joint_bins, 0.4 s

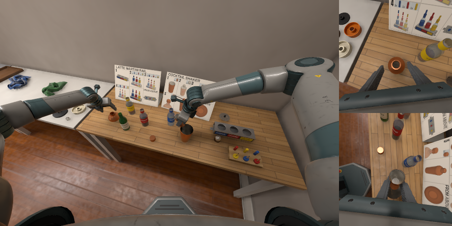R joints 92 29 -113 115 -112 59 29, 567 -60 988, 21 18 -96, 89 -45 11, 31. L joints 71 54 -94 83 60 -52 -129, 734 453 914, 42 7 -90, 17 -99 0, 84. Torso joints 846. Base. Head 0 49. Camera 135 2 1568, 66 0 -76, 0 -100 0

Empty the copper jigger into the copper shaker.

101 107 143 109 96 100 144 33 128 128 128 128 128 128 128 168 127 128 128 128 128 128
